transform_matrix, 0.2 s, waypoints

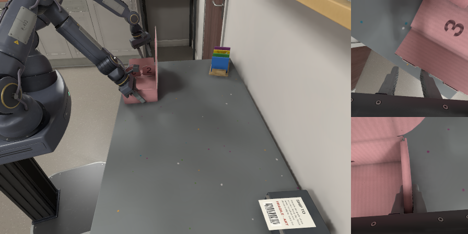R 481 26 20, 52 -11 -85, -22 -98 -1, 9. L 580 389 57, 21 -3 -98, -96 -19 -21, 40. Base. Camera 397 -809 629, 21 72 -66, 95 -30 -3
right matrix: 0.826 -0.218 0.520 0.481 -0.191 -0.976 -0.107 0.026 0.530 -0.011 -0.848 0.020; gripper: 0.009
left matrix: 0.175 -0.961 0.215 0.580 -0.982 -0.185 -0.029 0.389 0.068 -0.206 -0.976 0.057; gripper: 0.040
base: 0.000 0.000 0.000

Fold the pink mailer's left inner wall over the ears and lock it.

right matrix: 0.798 -0.240 0.552 0.482 -0.201 -0.971 -0.131 0.022 0.568 -0.007 -0.823 0.008; gripper: 0.006
left matrix: 0.507 -0.853 0.122 0.567 -0.858 -0.513 -0.021 0.355 0.081 -0.094 -0.992 0.073; gripper: 0.070
